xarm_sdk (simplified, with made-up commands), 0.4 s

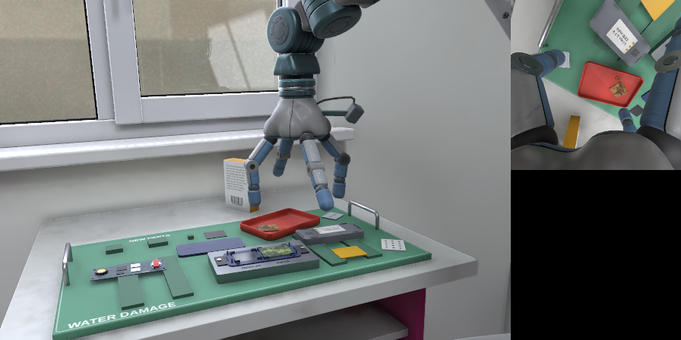R 554 143 65, -1 0 -100, -13 99 0, 127, tips 0 -72 157, 124 0 138, 0 74 158, -124 0 138. Camera -116 274 246, 98 -9 -20, -10 -99 -3
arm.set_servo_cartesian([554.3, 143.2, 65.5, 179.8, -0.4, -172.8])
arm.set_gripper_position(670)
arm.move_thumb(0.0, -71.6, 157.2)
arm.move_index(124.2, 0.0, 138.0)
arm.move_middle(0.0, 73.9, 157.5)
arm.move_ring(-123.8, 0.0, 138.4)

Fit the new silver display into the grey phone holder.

arm.set_servo_cartesian([567.8, 110.4, 65.3, 179.7, -0.4, -154.4])
arm.set_gripper_position(492)
arm.move_thumb(0.0, -52.0, 157.4)
arm.move_index(124.2, 0.0, 138.1)
arm.move_middle(0.0, 56.7, 157.7)
arm.move_ring(-123.7, 0.0, 138.3)
